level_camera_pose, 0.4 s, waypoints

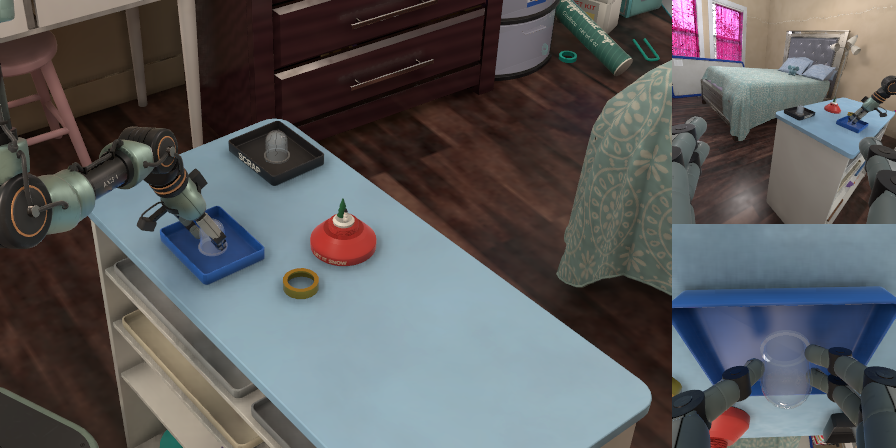R -200 1168 1458, 33 91 26, -63 0 78, 34, tips 0 -25 145, 12 26 146, -12 26 146. L -745 977 1931, 99 7 -13, -12 -9 -99, 126, tips 0 75 145, 12 -74 147, -12 -74 147. Base. Camera 1201, 0 62 79, 100 -1 0
R450792614533591526437500578034t500500500i500500500m500500500 L314744733599507487488491401126t500500500i500500500m500500500 B500500500

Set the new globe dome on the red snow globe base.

R453782615532591526438499579020t500506499i500495500m500494499
